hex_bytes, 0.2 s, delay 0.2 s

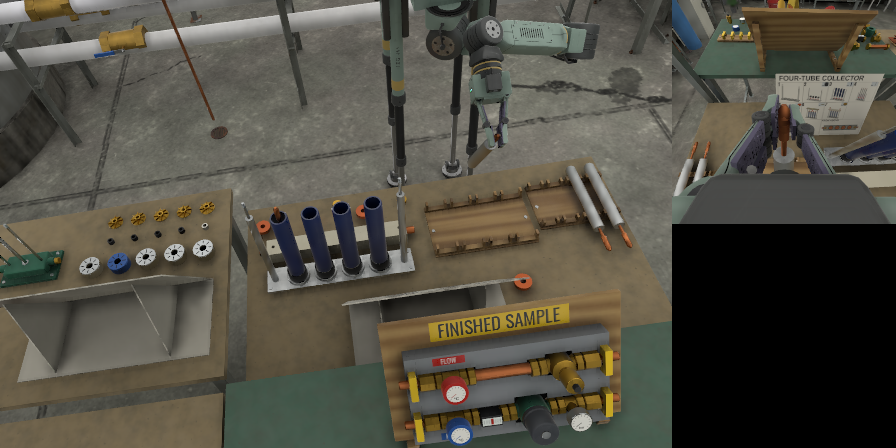R 248 894 880, 3 52 -85, -100 -3 -5, 12. Base. Camera 2007, -11 79 60, 99 13 0

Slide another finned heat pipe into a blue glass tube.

90BA197AA78D83B7F4FFC800800800
